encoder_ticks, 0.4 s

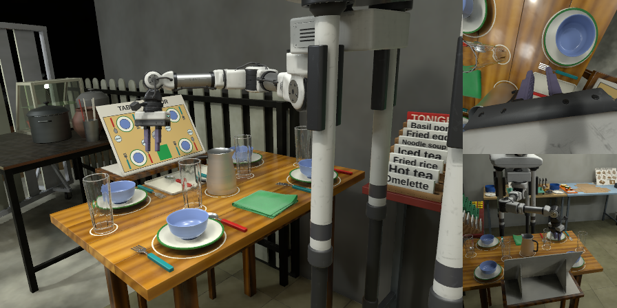R joints 31 92 -88 92 -76 85 -59, 742 190 926, -13 21 -97, 87 50 0, 25. Torso joints 635. Base. Camera -292 831 1216, 69 -67 -27, -71 -70 -5
2402,3092,1049,3097,1186,3014,1379,25,635,0,0,2048

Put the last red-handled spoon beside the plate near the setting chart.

2399,3038,1000,2921,1139,3104,749,25,635,0,0,2048
